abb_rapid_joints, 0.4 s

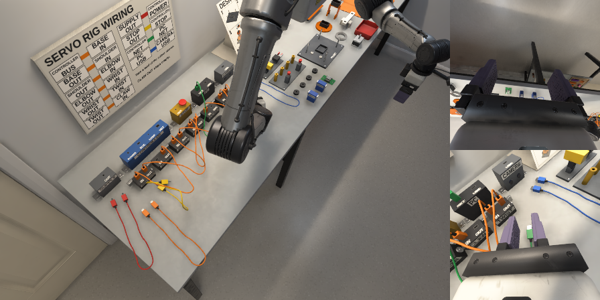R joints 16 45 -110 101 98 -34 64, -70 -139 861, -70 57 -43, 63 78 0, 25. L joints 11 25 -32 104 27 -99 36, 403 198 944, 0 0 -100, 0 -100 0, 94. Torso joints 571. Base. Camera 340 -798 1760, -32 40 -86, 79 62 0
T_ROB_R: MoveAbsJ [15.6,45.0,-109.9,101.5,98.0,-33.8,63.7], vmax, fine, tool0;
T_ROB_R: g_MoveTo 24.8;
T_ROB_L: MoveAbsJ [10.5,24.7,-32.3,104.4,26.8,-99.2,35.6], vmax, fine, tool0;
T_ROB_L: g_MoveTo 94.0;
Set_torso [570.8];
Set_base [0.0,0.0,0.0];

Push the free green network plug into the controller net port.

T_ROB_R: MoveAbsJ [11.2,40.2,-105.0,88.8,107.5,-38.3,51.0], vmax, fine, tool0;
Set_base [0.0,-0.2,0.0];
